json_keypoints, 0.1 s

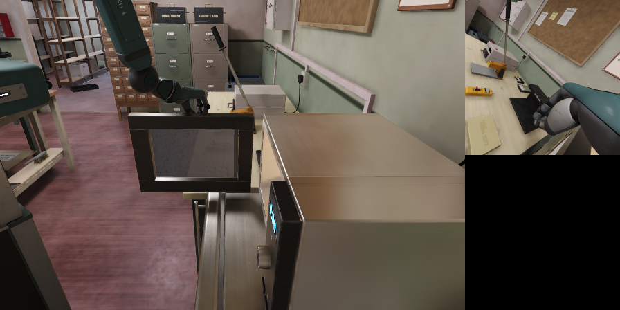R 192 590 1106, 2 37 -93, 32 88 36, 0, tips 14 43 123, 22 51 125, 4 49 124. Camera 741 -56 1399, -48 75 -46, 84 55 1
{"arm": {"points": [189.6, 545.5, 1217.8, 188.8, 581.0, 1102.7, 195.3, 598.5, 1109.8], "thumb": [14.4, 42.8, 123.2], "index": [21.7, 50.9, 125.5], "middle": [4.2, 48.7, 124.4]}}

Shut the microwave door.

{"arm": {"points": [189.3, 545.7, 1218.1, 188.7, 580.9, 1102.9, 195.4, 598.8, 1110.2], "thumb": [14.4, 41.8, 122.2], "index": [21.6, 48.5, 125.1], "middle": [4.0, 49.9, 125.2]}}
